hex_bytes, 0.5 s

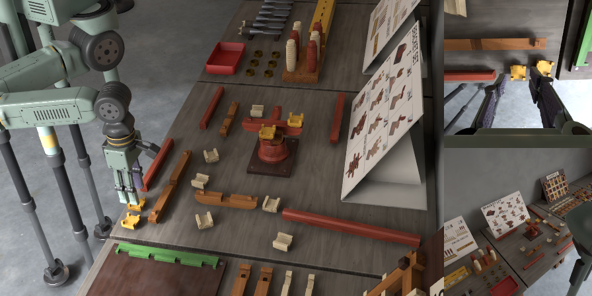R -283 878 999, 0 100 0, -30 0 -96, 44. Base. Camera 939, -5 61 79, 100 8 0

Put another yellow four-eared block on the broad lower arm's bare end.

7F880899A800800800A18800800800
